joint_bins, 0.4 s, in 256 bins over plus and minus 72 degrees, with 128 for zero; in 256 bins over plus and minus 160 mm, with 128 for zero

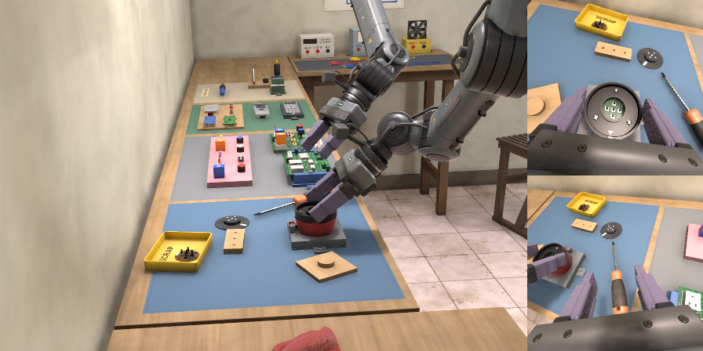R joints 36 47 -125 103 51 -31 -126, 318 -164 125, 69 34 -64, 44 -90 0, 56. L joints 16 16 -100 76 60 -46 -133, 345 30 71, 76 -4 -65, -5 -100 0, 82. Torso joints 668. Base. Camera 505 1181 544, -5 -94 -33, -100 7 -4

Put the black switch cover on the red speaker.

128 128 128 128 128 128 128 153 128 128 129 127 127 128 130 217 128 128 128 128
